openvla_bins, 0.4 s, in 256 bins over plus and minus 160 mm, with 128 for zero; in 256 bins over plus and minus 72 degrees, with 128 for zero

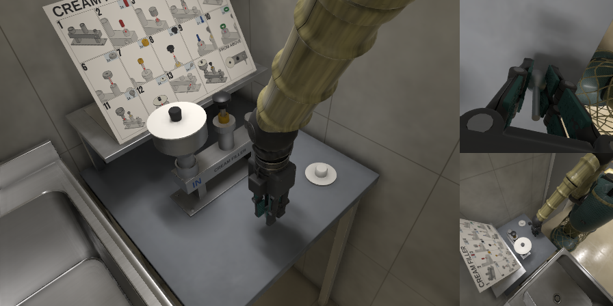R 88 123 733, 6 73 68, 67 48 -57, 20. Camera 666, -7 -72 -69

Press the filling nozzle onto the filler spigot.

137 103 150 149 124 132 27
